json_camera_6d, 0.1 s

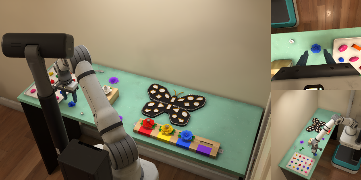R -356 49 1818, 6 75 66, -90 -24 36, 53. Base. Camera 1267, -5 -75 -66
{"arm": {"position": [-0.356, 0.049, 1.818], "rotation": [-0.424, 0.619, -0.661, -0.904, -0.239, 0.355], "gripper": 0.053}, "base": [0.000, 0.000, 0.000]}

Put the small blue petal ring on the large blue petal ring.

{"arm": {"position": [-0.355, 0.053, 1.823], "rotation": [-0.424, 0.620, -0.660, -0.904, -0.243, 0.352], "gripper": 0.053}, "base": [0.000, 0.000, 0.000]}
